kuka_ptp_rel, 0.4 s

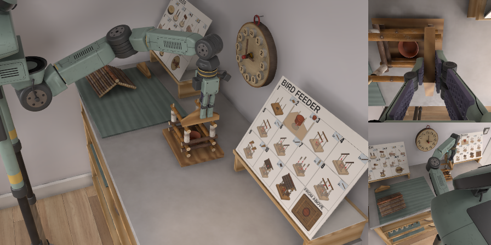R joints -7 112 90 65 70 100 -58, 765 -281 197, -1 2 -100, -3 -100 -2, 15. Torso joints 604. Base. Camera 233 -1357 982, 32 76 -57, 92 -38 1

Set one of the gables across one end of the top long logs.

PTP_REL {A1 -0.25, A2 -0.50, A3 0.24, A4 0.78, A5 0.25, A6 -0.66, A7 -0.36}
GRIP(9.3)
